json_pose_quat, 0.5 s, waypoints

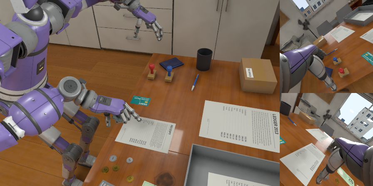R 482 -154 866, 25 6 -97, 94 23 26, 72, tips 15 -12 123, 15 105 124, 7 44 74, -10 40 66. L 440 287 967, 0 0 -100, -100 0 0, 96, tips 15 12 123, 23 -106 124, 6 -106 125, -10 -40 66. Camera 751 -635 1465, -29 70 -65, 95 32 -7
{"right": {"position": [0.482, -0.154, 0.866], "rotation": [0.081, 0.613, 0.779, 0.103], "gripper": 0.072, "thumb": [0.015, -0.012, 0.123], "index": [0.015, 0.105, 0.124], "middle": [0.007, 0.044, 0.074], "ring": [-0.010, 0.040, 0.066]}, "left": {"position": [0.440, 0.287, 0.967], "rotation": [0.000, 0.707, -0.707, 0.000], "gripper": 0.096, "thumb": [0.015, 0.012, 0.123], "index": [0.023, -0.106, 0.124], "middle": [0.006, -0.106, 0.125], "ring": [-0.010, -0.040, 0.066]}}

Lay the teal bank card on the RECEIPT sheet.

{"right": {"position": [0.437, -0.109, 0.788], "rotation": [0.140, 0.602, 0.766, 0.178], "index": [0.015, 0.106, 0.124]}, "left": {"position": [0.444, 0.203, 0.897]}}
